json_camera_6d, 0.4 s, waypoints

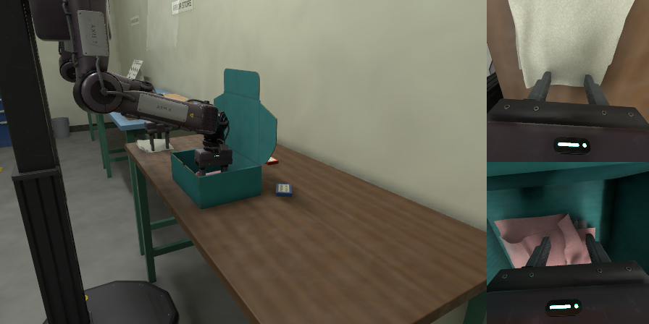R -98 76 1064, -4 95 30, -87 11 -47, 59. L -379 -68 1506, 1 94 33, 87 -17 46, 56. Base. Camera 446, 0 -94 -33
{"right": {"position": [-0.098, 0.076, 1.064], "rotation": [0.484, 0.285, -0.828, -0.874, 0.110, -0.473], "gripper": 0.059}, "left": {"position": [-0.379, -0.068, 1.506], "rotation": [-0.493, -0.285, 0.822, 0.870, -0.168, 0.463], "gripper": 0.056}, "base": [0.000, 0.000, 0.000]}

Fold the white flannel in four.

{"right": {"position": [-0.102, 0.077, 1.062], "rotation": [0.483, 0.284, -0.828, -0.875, 0.112, -0.472], "gripper": 0.070}, "left": {"position": [-0.380, -0.064, 1.507], "rotation": [-0.487, -0.288, 0.825, 0.874, -0.164, 0.458], "gripper": 0.046}, "base": [0.000, 0.000, 0.000]}
